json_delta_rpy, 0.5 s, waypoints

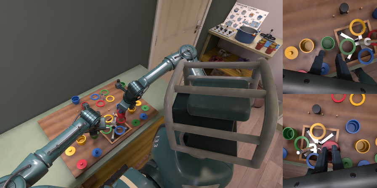R 436 -63 139, 32 12 -94, 33 -94 -1, 11. L 431 113 132, 30 -17 -94, -51 -86 0, 28. Base. Camera 5 315 849, 44 -55 -71, -71 -70 9

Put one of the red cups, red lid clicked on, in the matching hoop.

{"right": {"position": {"x": -2.1, "y": 5.1, "z": -8.0}, "rotation": {"roll": 0.3, "pitch": 0.0, "yaw": 0.5}, "grip": 0.00}, "left": {"position": {"x": 0.0, "y": -0.4, "z": -0.1}}, "base": {"forward": 0.0, "left": 0.1, "turn_left": 0.0}}
